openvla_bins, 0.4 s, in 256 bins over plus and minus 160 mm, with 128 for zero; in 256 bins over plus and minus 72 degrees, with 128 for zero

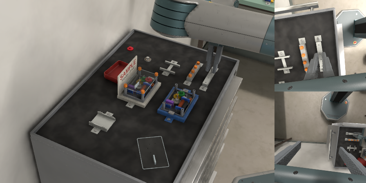R 419 -550 1319, -3 75 66, -53 55 -65, 128. L 265 -84 1344, -3 75 66, 89 32 -32, 13. Base. Camera 858, 3 -75 -66

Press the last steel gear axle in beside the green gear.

128 128 128 128 128 128 255 129 128 128 128 128 128 0 128 128 128
